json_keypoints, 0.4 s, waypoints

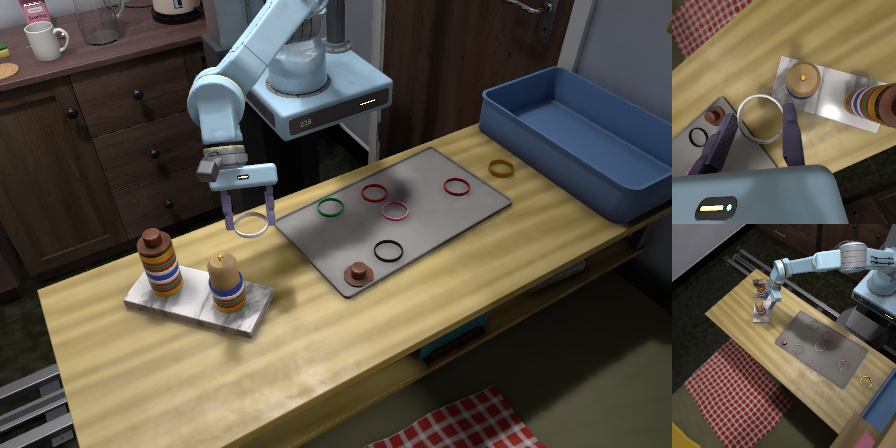R 583 -389 166, 55 -22 -81, -37 -93 0, 54. Base. Camera 1245 -585 775, -64 37 -68, 51 86 -2
{"arm": {"points": [516.9, -363.4, 262.8, 596.5, -355.2, 166.0, 569.0, -423.7, 165.7]}, "base": [0.0, 0.0, 0.000]}

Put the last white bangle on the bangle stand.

{"arm": {"points": [532.6, -417.0, 255.9, 612.1, -420.2, 159.6, 579.1, -481.2, 159.3]}, "base": [0.0, -0.2, 0.000]}
